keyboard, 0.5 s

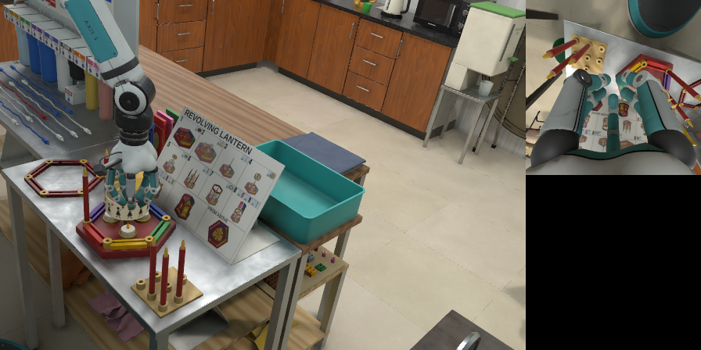R -200 671 977, 0 100 1, -11 -1 99, 24, tips 0 -20 147, 19 -6 147, 12 17 146, -12 16 147, -19 -6 147. Base. Camera 1715, 7 50 86, 99 -14 0

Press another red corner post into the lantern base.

> d50 f22 s51 q1
